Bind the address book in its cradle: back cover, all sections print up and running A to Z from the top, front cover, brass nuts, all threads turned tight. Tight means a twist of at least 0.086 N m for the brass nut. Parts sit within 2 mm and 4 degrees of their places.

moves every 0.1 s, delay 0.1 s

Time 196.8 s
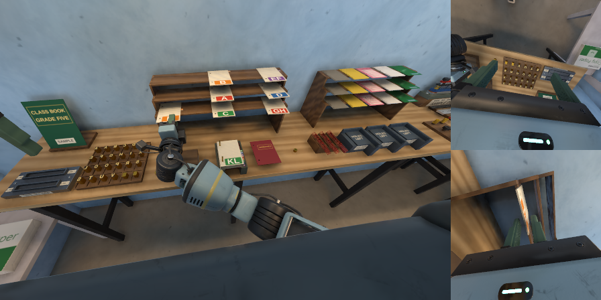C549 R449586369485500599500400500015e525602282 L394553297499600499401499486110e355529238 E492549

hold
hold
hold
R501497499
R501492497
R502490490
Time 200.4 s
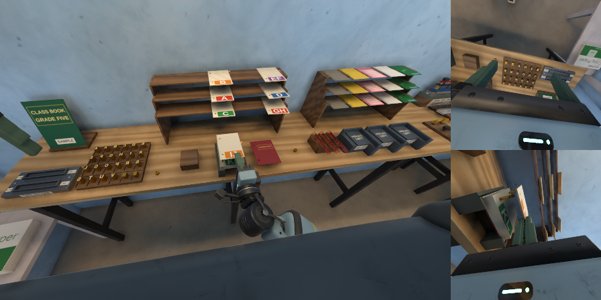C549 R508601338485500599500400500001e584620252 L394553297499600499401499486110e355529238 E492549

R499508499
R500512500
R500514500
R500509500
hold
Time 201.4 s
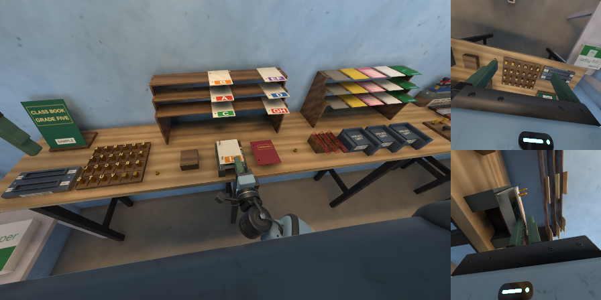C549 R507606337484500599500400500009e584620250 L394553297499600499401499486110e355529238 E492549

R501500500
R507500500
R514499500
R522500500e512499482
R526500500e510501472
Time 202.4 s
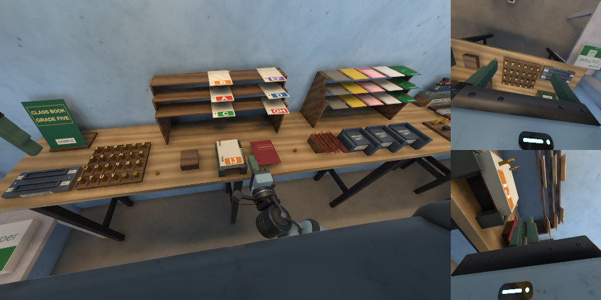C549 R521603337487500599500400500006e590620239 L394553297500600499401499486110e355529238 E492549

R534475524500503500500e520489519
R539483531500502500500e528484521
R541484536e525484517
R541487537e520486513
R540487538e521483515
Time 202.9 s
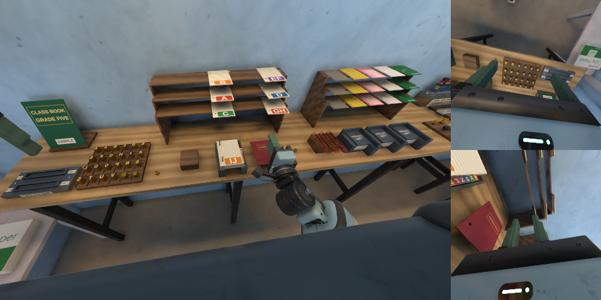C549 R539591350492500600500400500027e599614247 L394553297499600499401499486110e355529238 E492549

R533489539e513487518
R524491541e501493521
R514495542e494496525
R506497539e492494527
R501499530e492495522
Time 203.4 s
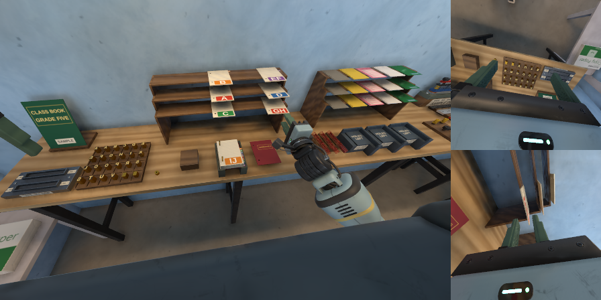C549 R554585371492500600500400500027e604609258 L394553297499600499401499486110e355529238 E492549

R498500520e493497515
R498501509e496499508
hold
hold
R500500500
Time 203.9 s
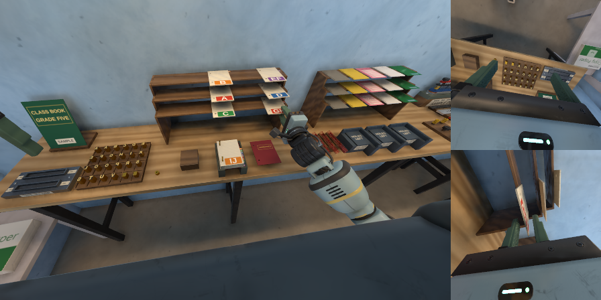C549 R554585381492500600500400500027e601607265 L394553297499600499401499486110e355529238 E492549

hold
hold
hold
R500500500500500500472
hold
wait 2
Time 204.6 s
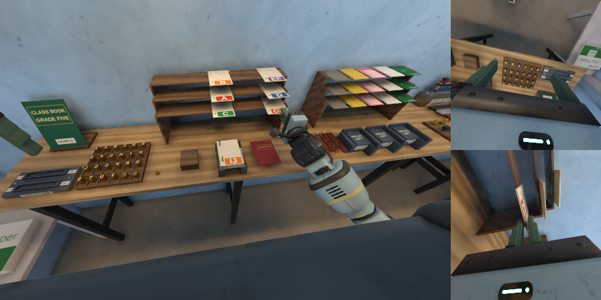C549 R554585381492500600500400500003e601607265 L394553297499600499401499486110e355529238 E492549

hold
hold
R500498499
R500493497
R501490490
R502493481
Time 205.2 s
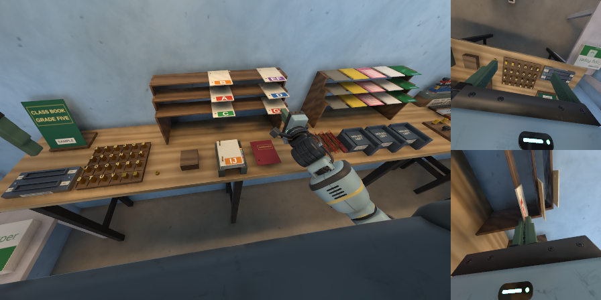C549 R554584380492500600500400500001e601607265 L394553297499600499401499486110e355529238 E492549

R495497474
R483498471e497508487
R470499469e487513491
R461499469e476517493
R456499468e469519493
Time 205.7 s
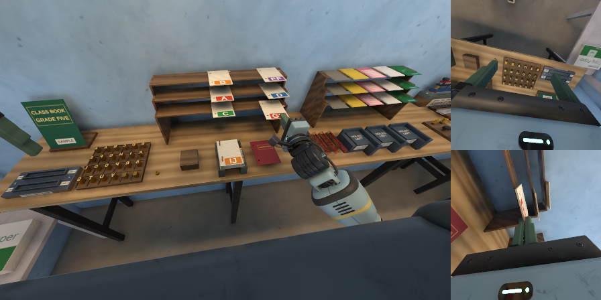C549 R548581366492500600500400500001e601610259 L394553297499600499401499486110e355529238 E492549

R455498468e465519492
R455500467e463518491
R455499468e462517490
R457499469e462514490
R460499471e465512489
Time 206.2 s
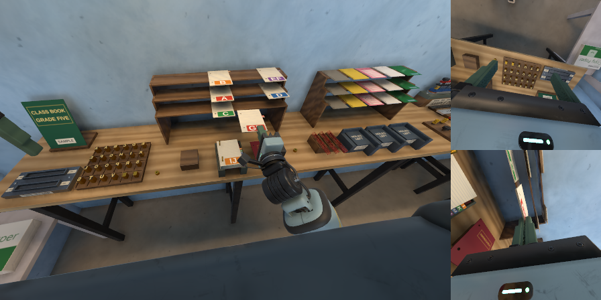C549 R524582349492500600500400500001e582620255 L394553297499600499401499486110e355529238 E492549

R466499476501499500500e472508491
R476498485501497500500
R485501493500496500500
R492505498500495500500
R496514499500496500500
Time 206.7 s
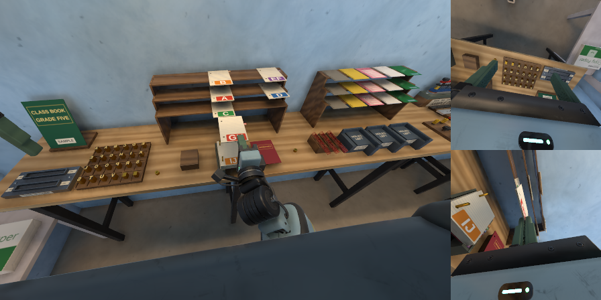C549 R509581339489500599500400500001e570623251 L394553297499600499401499486110e355529238 E492549

R499524498
R500531497e510501484
R500534498e510501485
R500530498e507501487
R501523498
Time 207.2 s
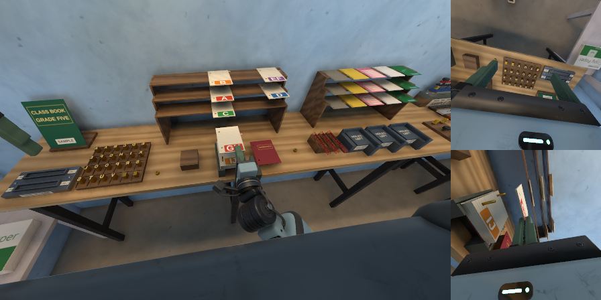C549 R508594338486500599500400500001e575624245 L394553297500600499401499486110e355529238 E492549

R500513499
R500506500
hold
hold
hold
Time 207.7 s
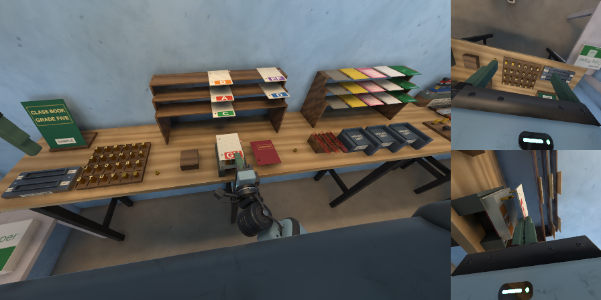C549 R508601338486500599500400500001e576624241 L394553297500600499401499486110e355529238 E492549

hold
R500501501
R501502501
R501505501
R500508500
R500511500
R500511500
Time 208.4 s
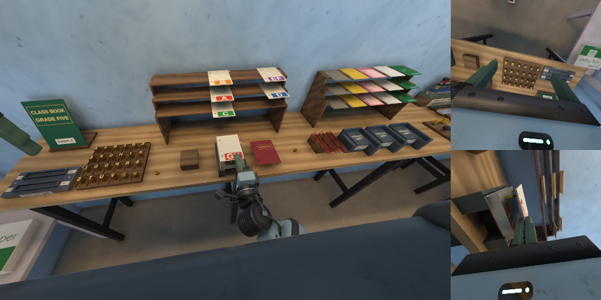C549 R508603338486500599500400500001e576624241 L394553297499600499401499486110e355529238 E492549

R500507500
hold
hold
R500500500500500500510
R500500500500500500507
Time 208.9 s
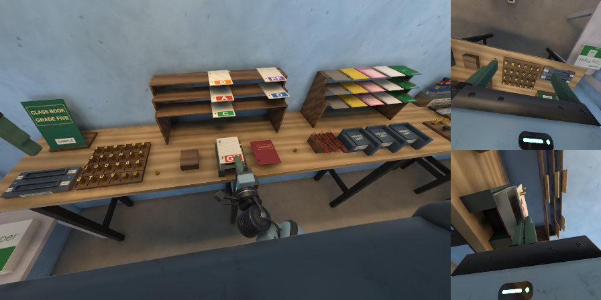C549 R508606338486500599500400500001e576624240 L394553297499600499401499486110e355529238 E492549

hold
hold
R501500500
R507500500
R514500500e515496500
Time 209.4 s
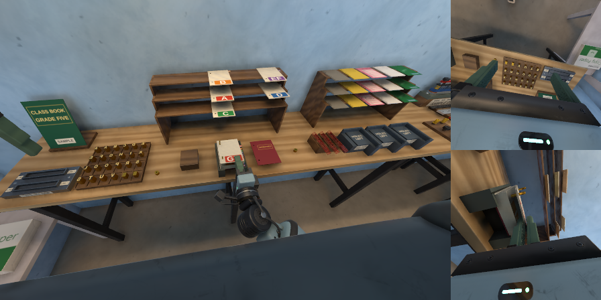C549 R508606338486500599500400500006e576624239 L394553297499600499401499486110e355529238 E492549

R521500500
R525500500
R521498500
R514494500
R512484500
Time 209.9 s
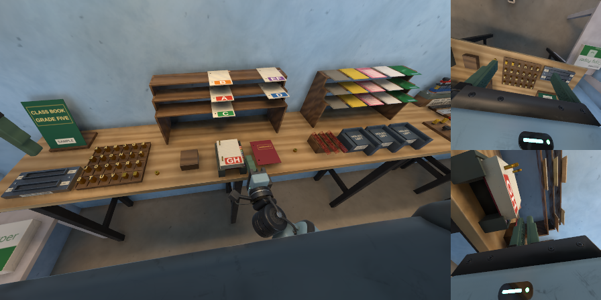C549 R519605338486500599500400500006e586622238 L394553297499600499401499486110e355529238 E492549

R516473504499500500521e516493513
R520467515e519489525
R523467527500500500500e519487532
R525469536e518484535
R524472539e518482536
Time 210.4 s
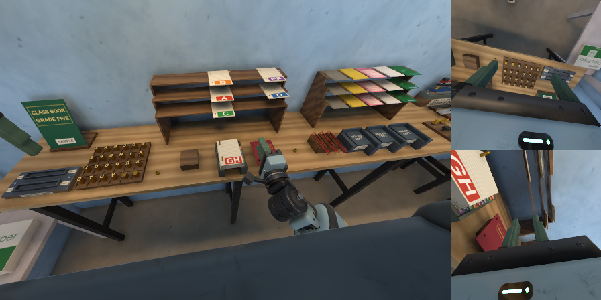C549 R529590346486500599500400500027e594617247 L394553297499600499401499486110e355529238 E492549

R524472541e517479535
R525472541e516478533
R525471541e515476531
R525474541e514476529
R525473541e512475528
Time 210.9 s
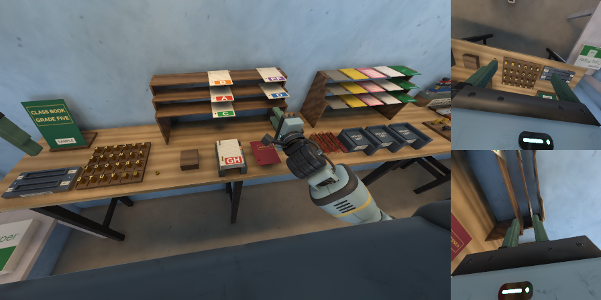C549 R542575367486500599500400500027e603606265 L394553297499600499401499486110e355529238 E492549

R523474541e509475527
R517478542e502478526
R511483543e495482526
R504490541e489487525
R499495538e485490523
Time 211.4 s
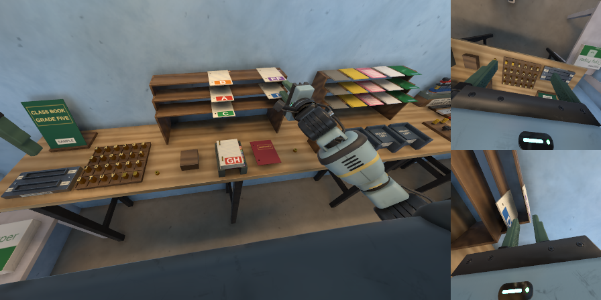C549 R551564388486500599500400500027e606594280 L394553297499600499401499486110e355529238 E492549

R497499529e486494518
R496501519e489496512
R497502509
hold
hold
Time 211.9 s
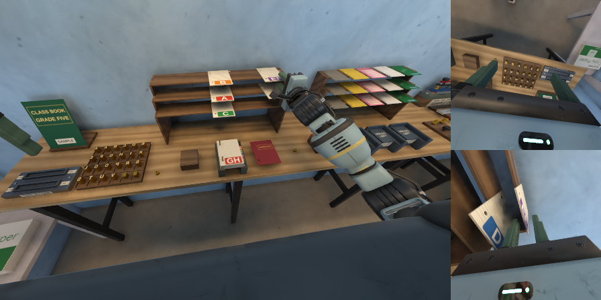C549 R551562401486500599500400500027e600590288 L394553297499600499401499486110e355529238 E492549

hold
hold
R500501500500500500472
hold
R500500500
hold
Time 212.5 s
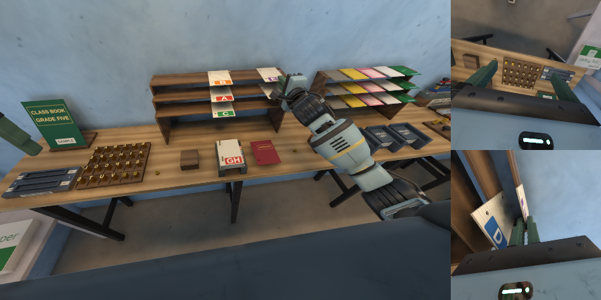C549 R551562401486500599500400500002e600590288 L394553297499600499401499486110e355529238 E492549

hold
hold
R500498499
R500493497
R501490491
R503492483
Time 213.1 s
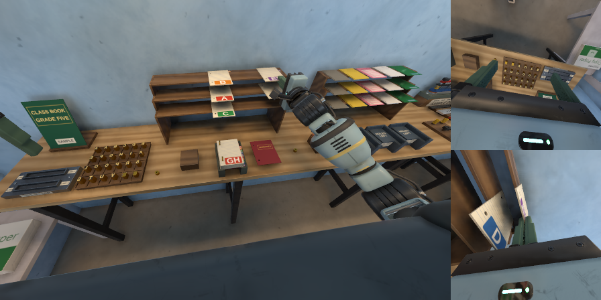C549 R551561401486500599500400500001e600590288 L394553297499600499401499486110e355529238 E492549

R499497473
R490499464e509508486
R482499458e504510487
R476499456e498513489
R472499456e491515491
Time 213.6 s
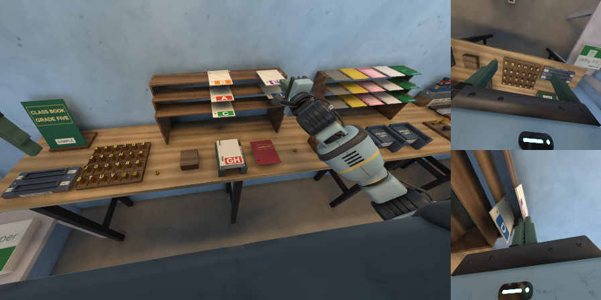C549 R547559385486500599500400500001e605593282 L394553297500600499401499486110e355529238 E492549

R471500456e488516493
R471504458e484518493
R470514461e481521490
R469521464e478524486
R469527468e477525482
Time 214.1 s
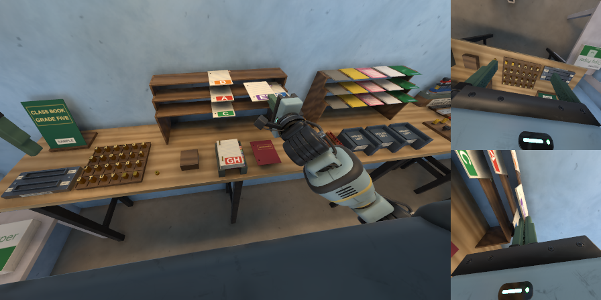C549 R532562362486500599500400500001e598602277 L394553297499600499401499486110e355529238 E492549

R469530470e477524479
R469530470e477523477
R470531470e478521476
R472532472e481519475
R478532477e487514476
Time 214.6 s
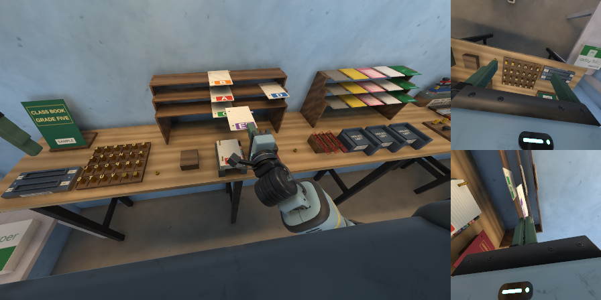C549 R517576347486500599500400500001e586615266 L394553297499600499401499486110e355529238 E492549

R486531485e495509479
R493531491e501506482
R497533495e505504484
R500529497e506502487
R501521498e504501491
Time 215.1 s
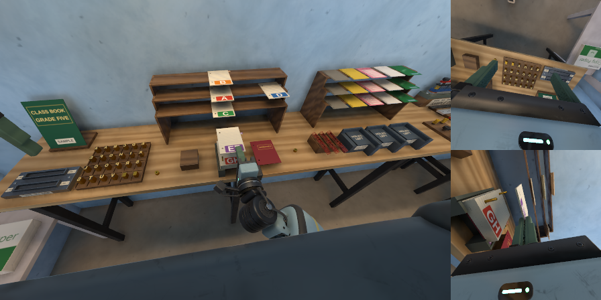C549 R508595338486500599500400500001e583620255 L394553297499600499401499486110e355529238 E492549

R500513499e502500495
R500506500
hold
hold
hold
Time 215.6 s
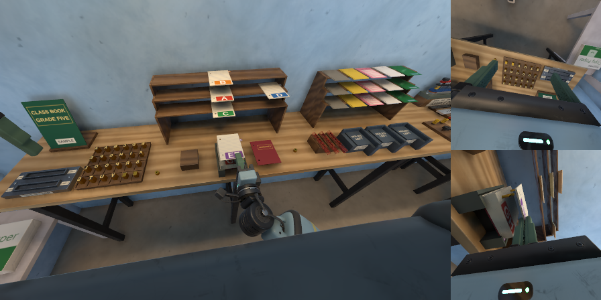C549 R508601338486500599500400500001e584620252 L394553297499600499401499486110e355529238 E492549

hold
R499500500
R498501501
R498504501500499500500
R500507500
R501510499
R500509499
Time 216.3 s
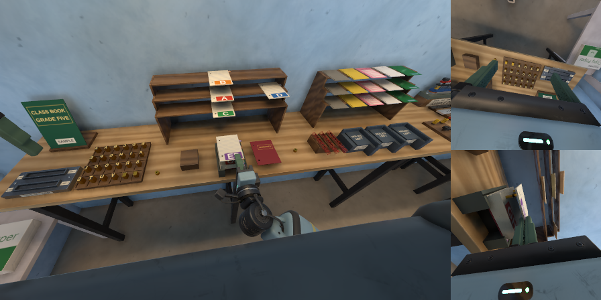C549 R508603338485500599500400500001e584620252 L394553297500600499401499486110e355529238 E492549

R499505500
R500502500
hold
R500500500
R500500500500500500510
R500500500500500500507
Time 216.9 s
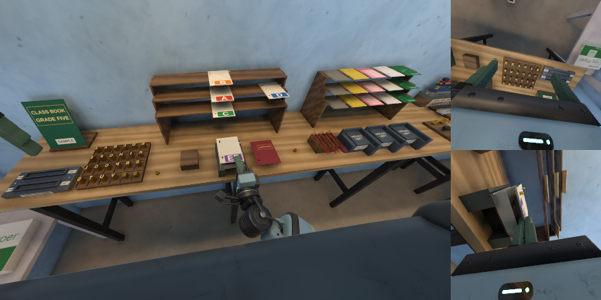C549 R508605338485500599500400500001e584620251 L394553297499600499401499486110e355529238 E492549

R500500500
hold
R501500500
R507500500
R514500500
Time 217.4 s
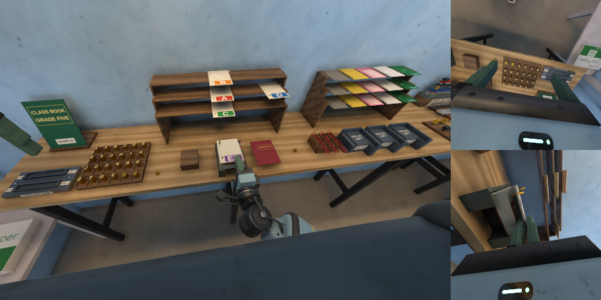C549 R508605338485500599500400500006e584620251 L394553297499600499401499486110e355529238 E492549

R521500500
R524499500e517497485
R520498500e511499483
R514494500e508499488
R514483501500498500500e509497491
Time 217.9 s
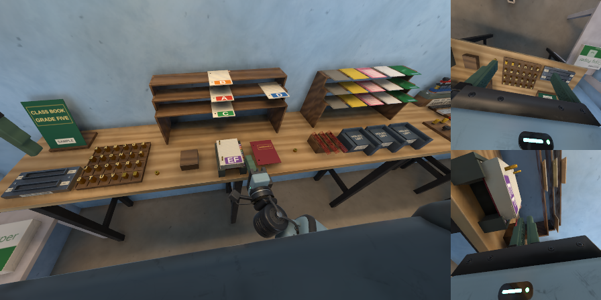C549 R518604338485500599500400500006e592618246 L394553297500600499401499486110e355529238 E492549

R517473505500496500521e512495494
R524470515500496500500e520489507
R530473527e521487516
R533476535e519486518
R534477538e521482522
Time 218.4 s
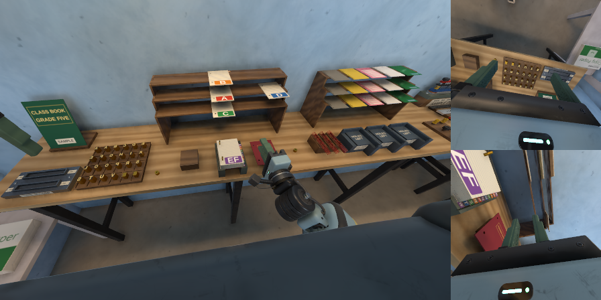C549 R529592344480500598500400500027e600614247 L394553297500600499401499486110e355529238 E492549

R534478538e524476525
R534479538e520479522
R534479539e514482519
R532480540e513480520
R525482541e510479525
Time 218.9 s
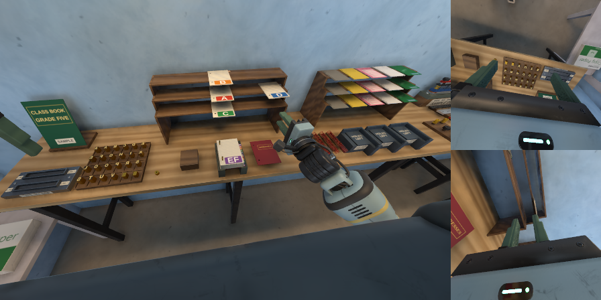C549 R549579366480500598500400500027e610604258 L394553297499600499401499486110e355529238 E492549

R517487541e503483527
R507493541e494489528
R500495538e488493527
R496498529e487497521
R496500519e490498514
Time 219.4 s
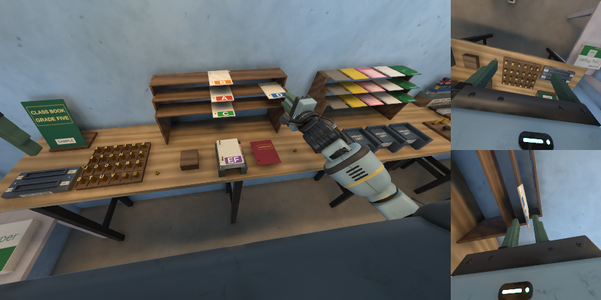C549 R555573387480500598500400500027e610596272 L394553297499600499401499486110e355529238 E492549

R497500509
hold
R500501500
hold
hold
R500501500500500500472
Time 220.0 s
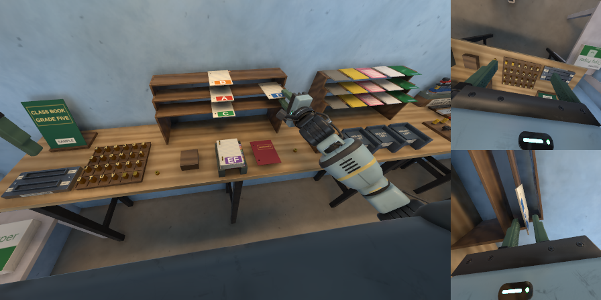C549 R554573391480500598500400500027e607595276 L394553297499600499401499486110e355529238 E492549

hold
hold
hold
hold
hold
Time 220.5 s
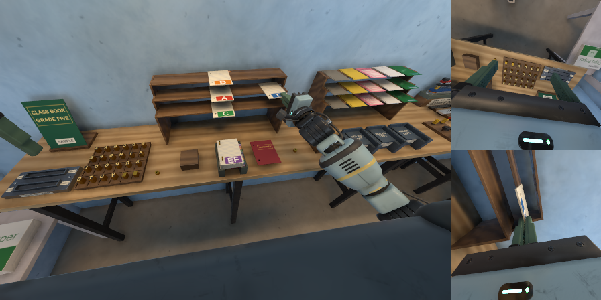C549 R554573391480500598500400500001e607596276 L394553297499600499401499486110e355529238 E492549

R501498499
R501493497
R502490490
R503492480
R498497472e511502484
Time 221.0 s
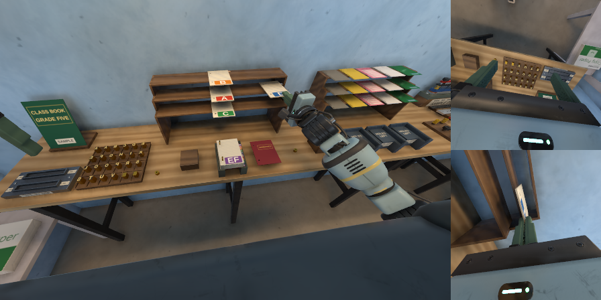C549 R554571389480500598500400500001e609595276 L394553297500600499401499486110e355529238 E492549

R486498467e504507486
R474499463e495513489
R466499462e487518492
R463499461e481520494
R461499460e477521495
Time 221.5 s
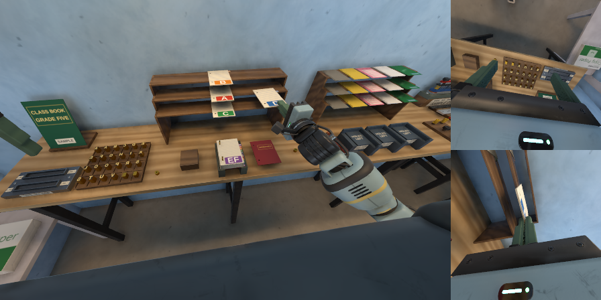C549 R543570369480500598500400500001e609599269 L394553297500600499401499486110e355529238 E492549

R462500461e473522495
R461503462e469523494
R460509464501501500500e464525490
R460516469501502500500e460526485
R461523473500502500500e461524481
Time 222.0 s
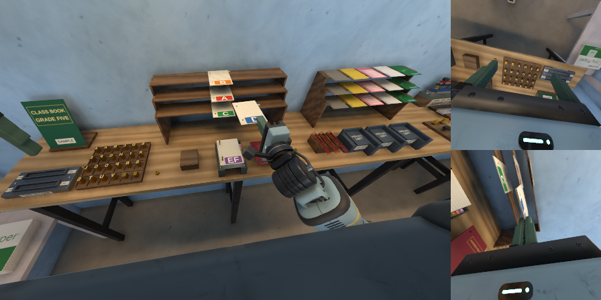C549 R524572350481500598500400500001e593612265 L394553297499600499401499486110e355529238 E492549

R465527476500502500500e466520478
R474529481500502500500e477514477
R484532487e490509478
R493533493e501505481
R498534496e506503483
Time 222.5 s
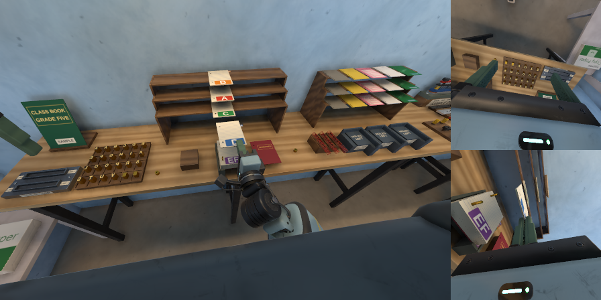C549 R508589339485500599500400500001e579621254 L394553297499600499401499486110e355529238 E492549

R500530497e506501486
R500523498e504500490
R500514499e502500494
R500506500e501500498
hold
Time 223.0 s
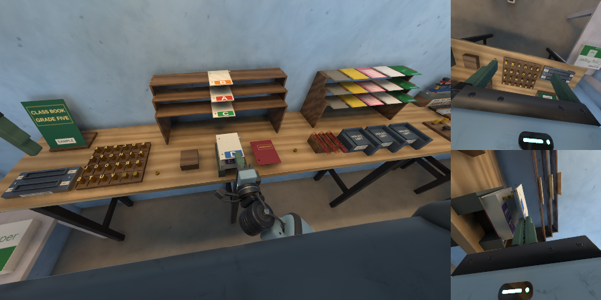C549 R508601338484500599500400500001e581622247 L394553297499600499401499486110e355529238 E492549

hold
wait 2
R500501499500501500500
R500502499500502500500
R500505499
R500508500
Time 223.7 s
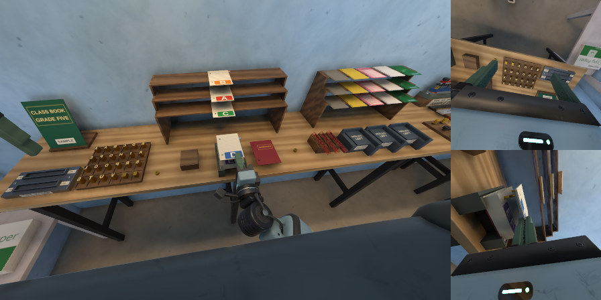C549 R508601338486500599500400500001e580622247 L394553297499600499401499486110e355529238 E492549

R500508500
R500506500
R500504500
hold
R500500500
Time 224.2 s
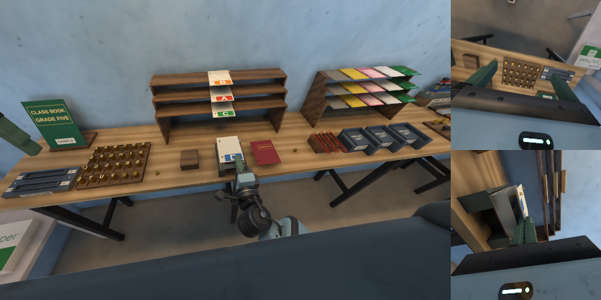C549 R508605338486500599500400500001e580623245 L394553297499600499401499486110e355529238 E492549

hold
R500500500500500500510
R500500500500500500507
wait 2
R501500500
R506500500
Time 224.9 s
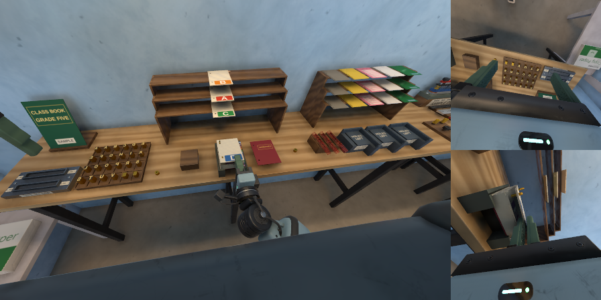C549 R508605338486500599500400500006e580623245 L394553297499600499401499486110e355529238 E492549

R512500500
R519500500e520494498
R524500499e525492498
R520500497
R512498495
